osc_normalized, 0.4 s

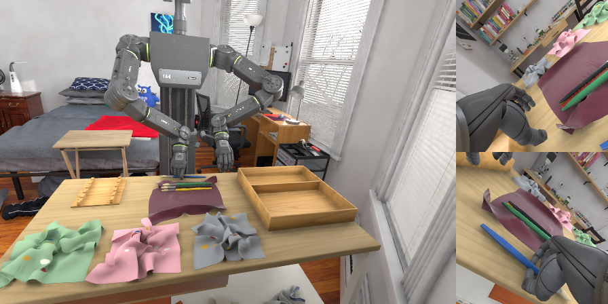R 360 -6 -3, 1 0 -100, 99 -15 1, 3, tips 15 27 90, 15 48 91, 6 38 54, -8 35 48, -18 35 44. L 428 152 79, 17 0 -99, -99 0 -17, 44, tips 13 -11 105, 18 -67 105, 3 -68 105, -11 -68 102, -23 -70 91. Base. Camera 1273 -71 499, -89 26 -37, 25 96 8

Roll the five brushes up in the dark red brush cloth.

[0.002, 0.001, 0.084, 0.000, 0.000, 0.000, 1.00, 0.000, 0.000, 0.000, 0.000, 0.000, 0.000, 0.000, 0.000, 0.000, 0.000, 0.000, 0.000, 0.000, 0.000, 0.000, 0.000, 0.000, 0.000, 0.000, 0.000, 0.000, -0.10, 0.000, 0.000, 0.000, 0.000, 0.000, 0.000, 0.000, 0.000, 0.000, 0.000, 0.000, 0.000, 0.000, 0.000, 0.000, 0.000, 0.000, 0.000]
